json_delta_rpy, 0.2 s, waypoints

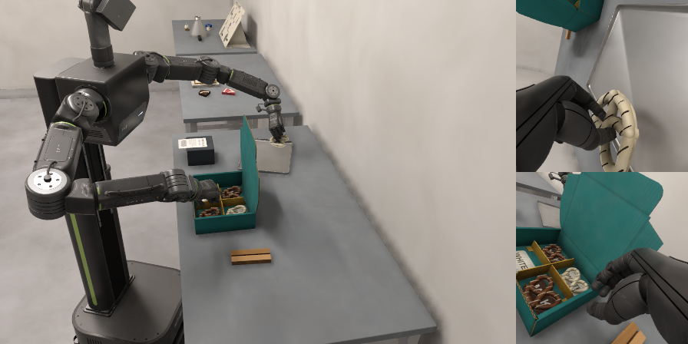R 443 -197 168, -9 32 -94, 60 77 21, 14, tips 13 26 105, 20 52 105, 6 52 105, -8 34 56, -18 33 50. L 553 452 57, 42 0 -91, -1 100 0, 3, tips 13 -29 104, 13 -52 105, 6 -37 57, -8 -33 51, -18 -33 46. Base. Camera 805 -1187 945, -17 82 -54, 97 22 3

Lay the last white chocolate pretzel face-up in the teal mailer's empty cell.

{"right": {"position": {"x": 0.4, "y": 0.0, "z": 0.1}, "rotation": {"roll": -0.4, "pitch": -0.5, "yaw": 0.3}, "grip": 0.16, "thumb": {"thumb_x": 0.0, "thumb_y": -0.4, "thumb_z": 0.0}, "index": {"index_x": 0.0, "index_y": 0.1, "index_z": 0.0}, "middle": {"middle_x": 0.0, "middle_y": 0.1, "middle_z": 0.0}, "ring": {"ring_x": 0.0, "ring_y": 0.0, "ring_z": -0.4}, "little": {"little_x": 0.3, "little_y": 0.0, "little_z": 0.0}}, "left": {"position": {"x": 0.9, "y": -0.5, "z": 4.4}, "rotation": {"roll": -0.2, "pitch": 0.1, "yaw": 0.0}, "grip": 0.00, "thumb": {"thumb_x": 0.9, "thumb_y": -7.5, "thumb_z": -2.0}, "index": {"index_x": 1.1, "index_y": 7.7, "index_z": -1.7}, "middle": {"middle_x": 0.0, "middle_y": 0.2, "middle_z": -1.3}, "ring": {"ring_x": 0.0, "ring_y": -1.0, "ring_z": -2.0}, "little": {"little_x": 0.0, "little_y": -1.0, "little_z": -2.0}}, "base": {"forward": 0.1, "left": 0.1, "turn_left": 0.0}}
